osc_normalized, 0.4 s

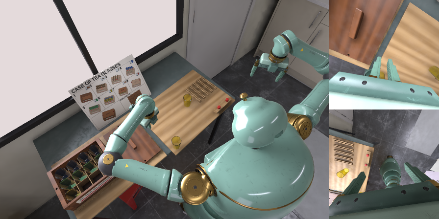R 341 -361 317, 1 0 -100, -74 -67 -1, 110. L 476 230 143, 0 -1 -100, 43 -90 1, 18. Base. Camera 7 353 1066, 48 -22 -85, -48 -87 -5

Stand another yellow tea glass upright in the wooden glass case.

[0.000, 0.000, 0.000, 0.000, 0.000, 0.000, -1.00, 0.133, -0.575, 0.005, -0.034, -0.015, 0.004, 0.67, 0.000, 0.000, 0.000]
